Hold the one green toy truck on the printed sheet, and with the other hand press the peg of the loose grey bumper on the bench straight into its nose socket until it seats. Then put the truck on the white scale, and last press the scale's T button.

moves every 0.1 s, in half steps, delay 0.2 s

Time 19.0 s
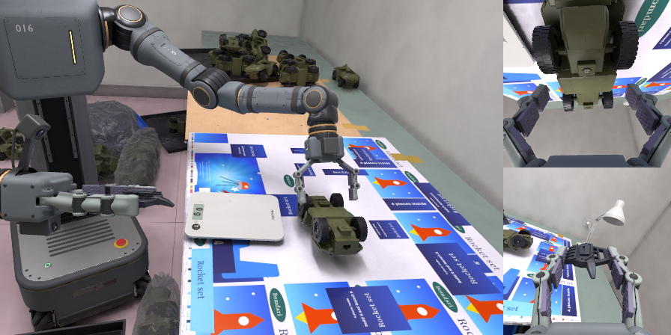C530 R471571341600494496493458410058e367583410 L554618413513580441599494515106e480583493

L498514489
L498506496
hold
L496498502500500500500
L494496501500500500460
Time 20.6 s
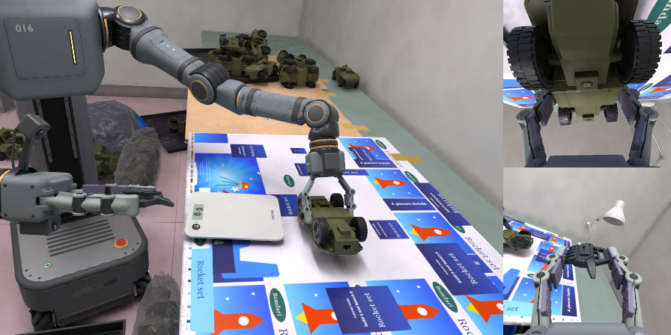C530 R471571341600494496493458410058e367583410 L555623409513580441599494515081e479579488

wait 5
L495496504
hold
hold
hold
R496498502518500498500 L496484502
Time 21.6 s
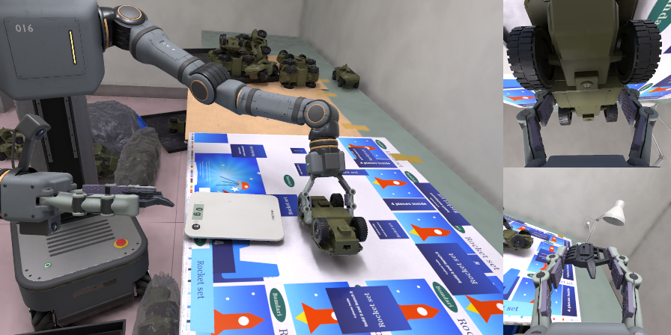C530 R471571341600494496494458410058e367583410 L555623409513580441599495515081e479579488

R496498502543498498500 L494472501
R495496504573496497500 L487452498495502497500
R495494504594492497500 L473444493491502496500
R495496504607492496500 L448442484486506495500
R496496502610492496500 L423448471485508497500
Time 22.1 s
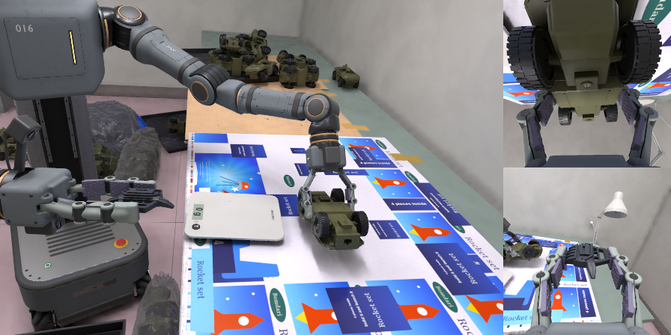C530 R471571341600493495495487401058e367583410 L554618409514579440599494515081e480579489

R496498502612494497500 L401454461484510499500
R496498502610494496500 L384460457486512500500
R496498502593494496500 L379464458486512500500
R496498502570496497500 L376466458486512500500
R496496502540498498500 L377468457486510500500
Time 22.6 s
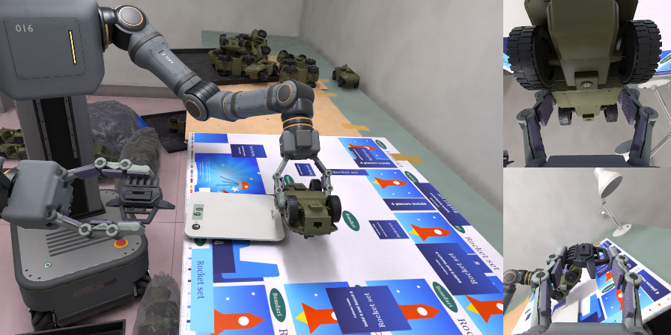C530 R471571341600493496500561420058e367583410 L538609403513572432599493511081e475594495

L374468457484510501500
R496496502506500499500 L374468457484510501500
L375468460484510501500
L376468461486510500500
L375468463486510500500
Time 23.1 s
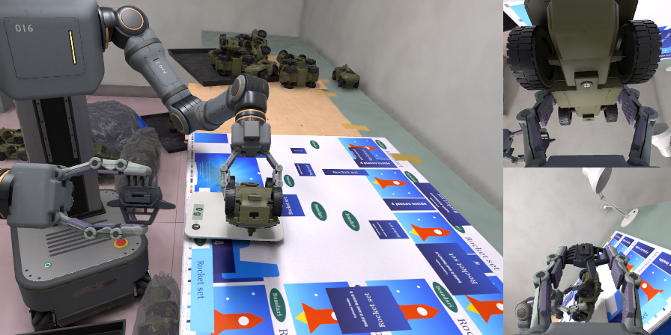C530 R471571341600493495503583444058e367583410 L510602394508564424600493504081e465606495

L383470466487510501500
L395474469487510501500
L418478475490508500500
L439482482493506500500
L467488492
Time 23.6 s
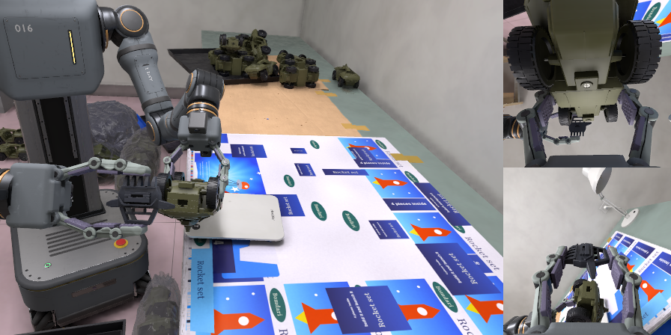C530 R471571341600493495503583445058e367583410 L484596385502556417600493498081e449613488

hold
hold
L499496502
R497498505
hold
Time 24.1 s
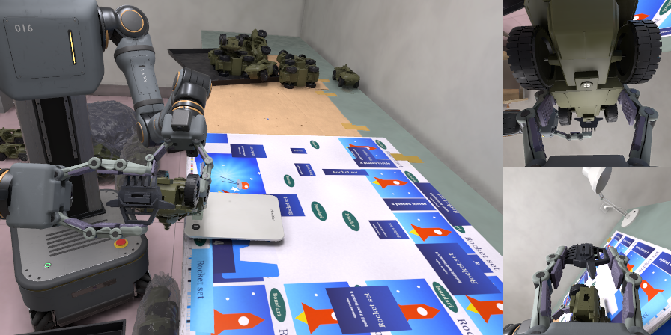C530 R471571341600493495503583445058e367583410 L476594383500553415600493496081e443615485

hold
L499498502
hold
L499500502
L500500500
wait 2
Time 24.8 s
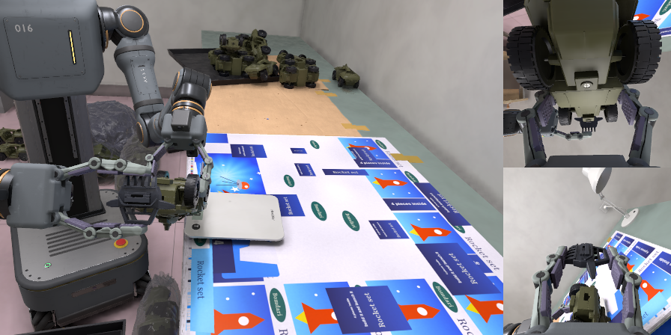C530 R471571341600493495503583445058e367583410 L476594383500553415600493496081e443615485

hold
R496504512502500501500
R499514523501502503500
R500526539502502504500
R500530546502504504500
R500530549502502504500
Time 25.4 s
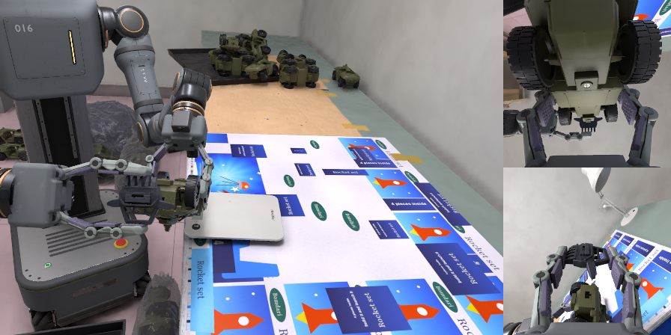C530 R471572343600494495502584445058e367586411 L476594383500553415600493496081e443615485

R498528545502502504500
R499524540
R501520534 L499498502
R501514527
R501508520
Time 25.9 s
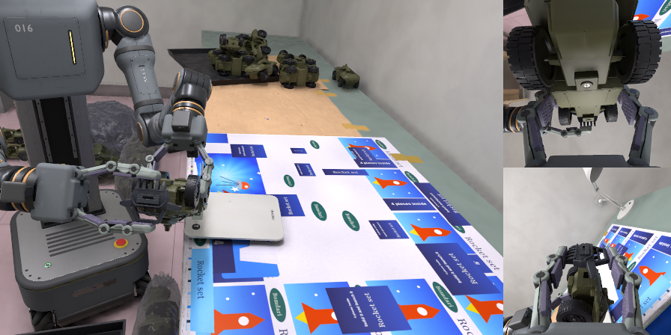C530 R471579351600497492498584446058e367598420 L476594383500553415600493496081e443615485

hold
hold
hold
hold
hold
hold
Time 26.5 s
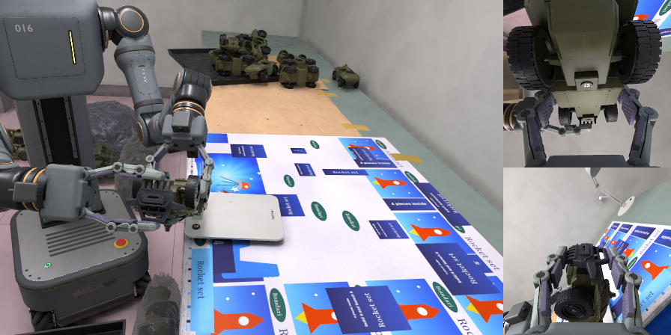C530 R472582356600497493498584446058e367601423 L476594383500553415600493496081e443615485

hold
R500496500
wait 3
R498498503
R495500507499500502500
R496504509499502502500
R496504512
R499504512
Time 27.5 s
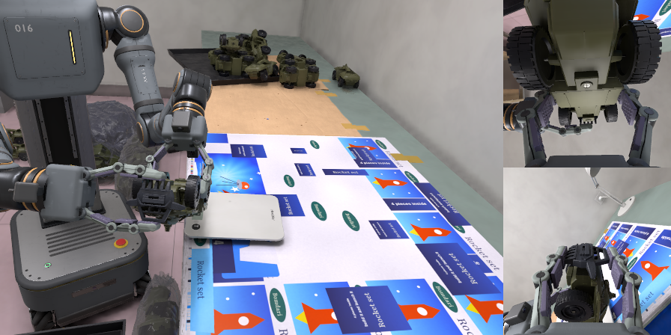C530 R472582356600497493498584446058e367601423 L476594383500553415600493496081e443615485

R499502512
R500502510
R499502512
R499504512500498500500
R500506514
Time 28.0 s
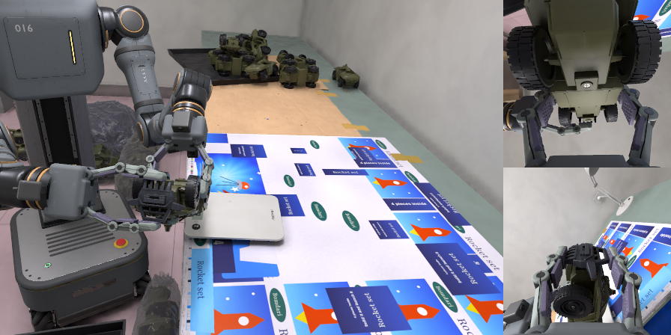C530 R472583358600498491497584446058e367603425 L476594383500553415600493496081e443615485

R499506516
R500508517
R499496502500498500500 L497496501500500500500
L498496499
hold
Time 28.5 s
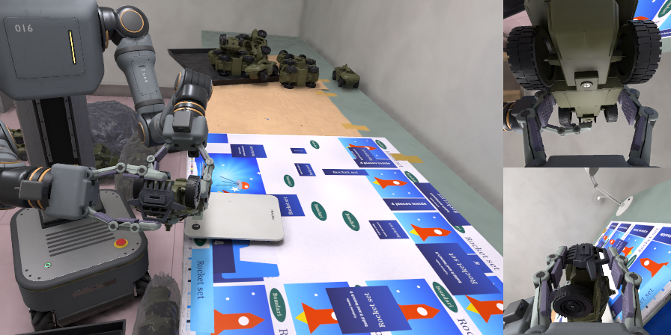C530 R472584358600498491497584446058e367604427 L477595384500554416600493495081e443615486

hold
hold
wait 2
R498496499
R499496497501498498500
R501496498503494492500
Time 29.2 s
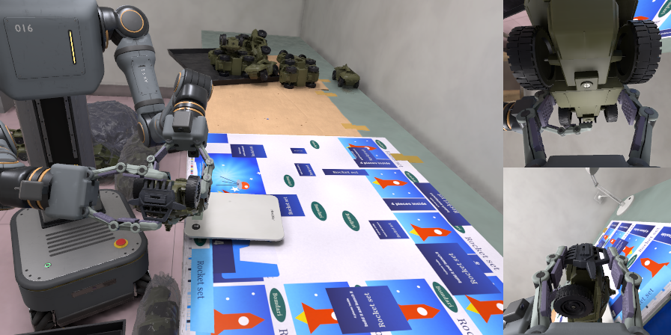C530 R472583358600498492497584446058e367603426 L477595384500554416600493495081e443615486

R502498501502492489500
R501500503501494491500
R498500506
R499502509
R499502512
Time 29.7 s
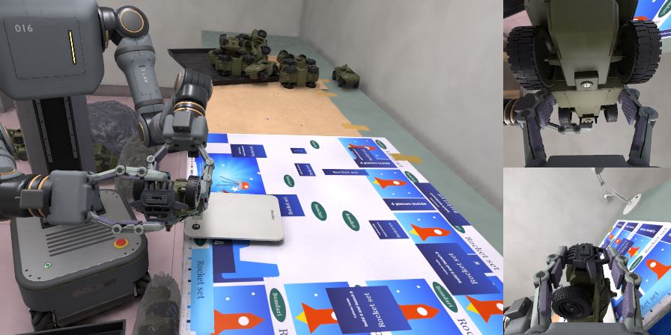C530 R473583358600493496504585447058e367602424 L477595384500554416600493495081e443615486

R499502512
R499502512
R499504512
R499504512
R500506514
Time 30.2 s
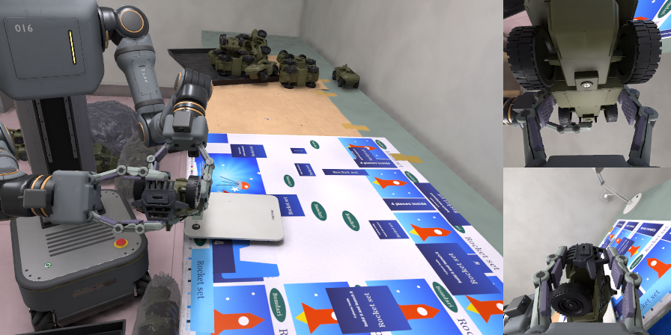C530 R473584359600493495504584447058e367603425 L477595384500554416600493495081e443615486

R500506517
R502506518
R500496500 L497496501500500500500
R498496499500498500500
hold
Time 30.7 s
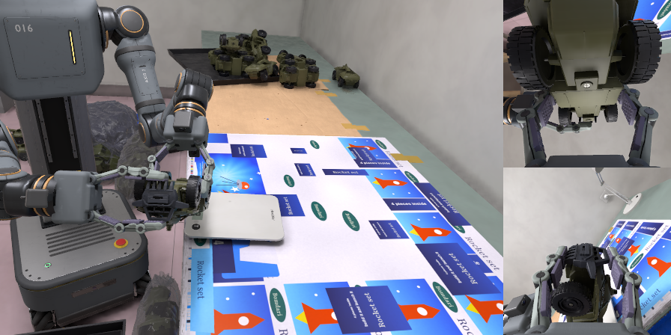C530 R473585361600493495504585447058e367604427 L477595385500554416600493495081e444615487

R497496501
hold
hold
R500496500 L499498502
hold
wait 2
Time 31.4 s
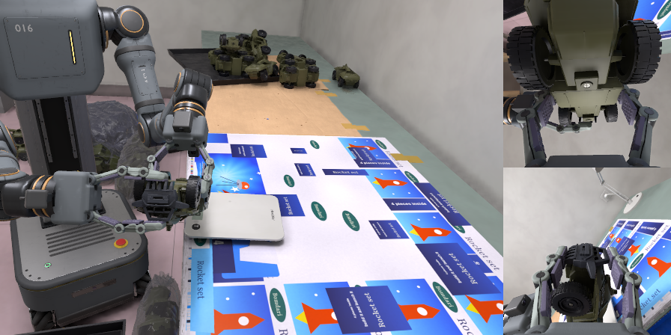C530 R473585360600493495504585447058e367604426 L477595384500555416600493495081e443615486

R497494501500500500518
hold
hold
hold
hold
hold
